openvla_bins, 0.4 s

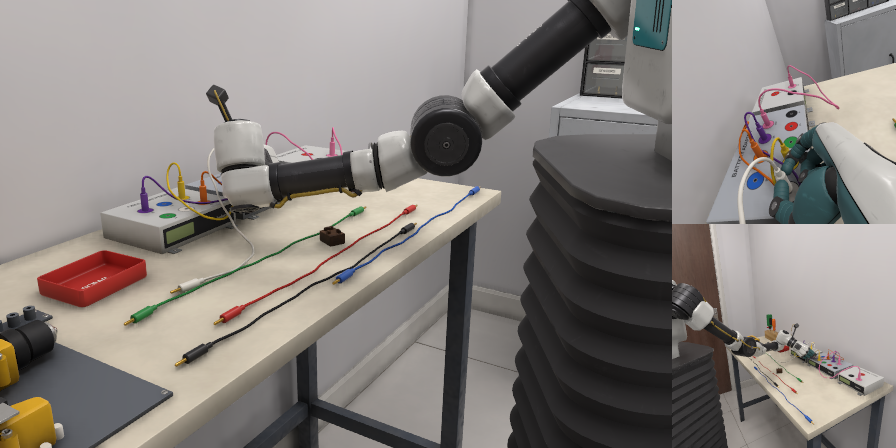R -179 -84 1217, -54 36 76, 74 -24 63, 1, tips 18 35 107, 19 57 108, 7 45 63, -11 43 56, -22 42 51. Base. Camera 390, -1 -94 -33

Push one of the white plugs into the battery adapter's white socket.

128 129 129 128 128 128 1 128 128 128 128 128 128 128 128 128 128 128 128 128 128 128 128 128 128
